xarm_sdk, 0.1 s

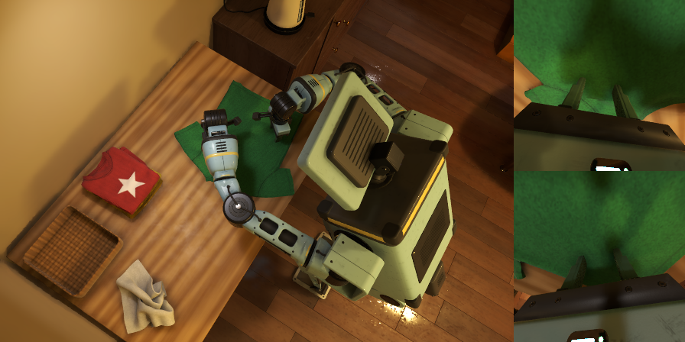R 507 -106 14, 0 -1 -100, 78 -62 1, 50. L 652 80 14, 0 0 -100, -78 62 0, 50. Base. Camera 273 606 1412, 13 -36 -92, -82 -56 10
right.set_servo_cartesian([507.4, -106.4, 14.4, 179.6, 0.6, 51.4])
right.set_gripper_position(388)
left.set_servo_cartesian([652.4, 80.1, 14.5, 179.8, 0.0, -128.4])
left.set_gripper_position(385)
base.move(0.0, 0.0, 0.0)

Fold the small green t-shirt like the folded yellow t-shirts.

right.set_servo_cartesian([501.1, -102.9, 10.4, 180.1, 1.0, 47.9])
right.set_gripper_position(390)
left.set_servo_cartesian([658.1, 74.5, 11.5, 179.8, 0.0, -131.9])
left.set_gripper_position(386)
base.move(-0.1, 0.0, 0.0)
